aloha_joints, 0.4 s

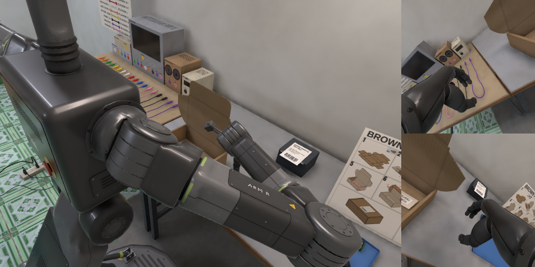R joints 57 60 -77 133 31 -78 75, 387 -193 941, 0 0 -100, 100 1 0, 51, tips 15 13 125, 24 80 125, 6 80 125, -10 41 66, -21 39 59. L joints 56 108 -100 136 -3 -28 89, 286 408 927, 17 0 -98, -98 0 -17, 36, tips 16 -21 124, 23 -72 125, 6 -73 126, -10 -40 66, -21 -39 60. Torso joints 365. Base. Camera -157 -512 1555, 57 55 -61, 72 -69 6
[0.971, 1.888, -1.742, 2.370, -0.044, -0.488, 1.547, 0.38, 0.016, -0.021, 0.124, 0.023, -0.072, 0.125, 0.006, -0.073, 0.126, -0.010, -0.040, 0.066, -0.021, -0.039, 0.060, 0.989, 1.040, -1.352, 2.321, 0.535, -1.358, 1.317, 0.54, 0.015, 0.013, 0.125, 0.024, 0.080, 0.125, 0.006, 0.080, 0.125, -0.010, 0.041, 0.066, -0.021, 0.039, 0.059, 0.365, 0.000, 0.000, 0.000]

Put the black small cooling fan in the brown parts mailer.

[0.971, 1.889, -1.741, 2.369, -0.043, -0.488, 1.547, 0.37, 0.015, -0.021, 0.124, 0.023, -0.072, 0.125, 0.006, -0.073, 0.126, -0.010, -0.040, 0.066, -0.021, -0.039, 0.059, 0.970, 1.278, -1.311, 2.159, 0.675, -1.014, 1.083, 0.54, 0.015, 0.013, 0.124, 0.024, 0.080, 0.125, 0.006, 0.080, 0.125, -0.010, 0.041, 0.066, -0.021, 0.039, 0.058, 0.365, 0.000, 0.000, 0.000]
